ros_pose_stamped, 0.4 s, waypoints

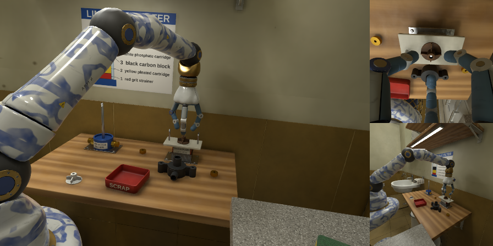R 524 -336 121, -2 0 -100, -64 -77 1, 47, tips 0 -31 147, 27 16 147, -27 16 147. Base. Camera -298 -274 414, 95 -7 -32, -5 -100 7
pose: {position: {x: 0.5239, y: -0.3364, z: 0.1210}, orientation: {x: 0.941, y: -0.338, z: -0.008, w: 0.001}}
gripper: {position: 0.0469}
thumb: {thumb_x: 0.0000, thumb_y: -0.0313, thumb_z: 0.1468}
index: {index_x: 0.0274, index_y: 0.0156, index_z: 0.1467}
middle: {middle_x: -0.0271, middle_y: 0.0160, middle_z: 0.1468}
base: {forward: 0.0000, left: 0.0000, turn_left: 0.000}

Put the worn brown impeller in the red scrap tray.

pose: {position: {x: 0.5240, y: -0.3365, z: 0.0827}, orientation: {x: 0.934, y: -0.357, z: -0.007, w: 0.001}}
gripper: {position: 0.0471}
thumb: {thumb_x: 0.0000, thumb_y: -0.0314, thumb_z: 0.1468}
index: {index_x: 0.0277, index_y: 0.0156, index_z: 0.1467}
middle: {middle_x: -0.0273, middle_y: 0.0163, middle_z: 0.1467}
base: {forward: 0.0007, left: 0.0002, turn_left: 0.000}
